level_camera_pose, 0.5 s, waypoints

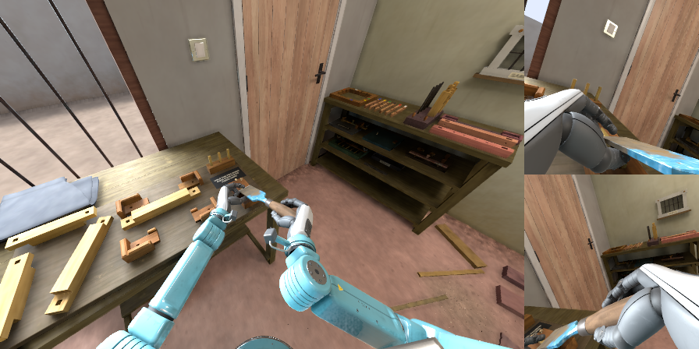R 56 417 306, -48 49 72, 78 -15 61, 25, tips 12 22 124, 21 61 124, 4 64 126. L -67 505 451, 71 36 61, 56 25 -79, 15, tips 15 -26 125, 15 -67 125, 7 -44 74. Base. Head -9 43. Camera 576, 0 68 73, 100 0 0
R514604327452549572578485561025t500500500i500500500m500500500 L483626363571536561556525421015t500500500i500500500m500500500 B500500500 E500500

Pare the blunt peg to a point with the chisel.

R513606328451548573578486561010t502524493i499488496m500492497 L483632362572537559557518420015t499500500
